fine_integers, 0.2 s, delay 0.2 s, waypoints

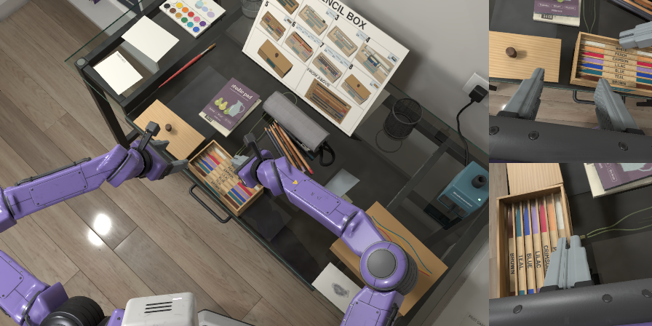R 585 86 805, 30 60 -74, 89 -46 -1, 3. L 524 238 879, 57 -30 -76, -46 -89 1, 63. Base. Camera 98 -81 2058, 36 11 -93, 31 -95 1
58516,8557,80550,-22437,-13605,-8590,318,52395,23752,87887,27223,-6641,9940,6331,0,0,0

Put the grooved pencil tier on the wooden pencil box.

58587,8391,80004,-22465,-13656,-8679,44,52381,23673,87902,27278,-6733,9993,6331,6,0,-2
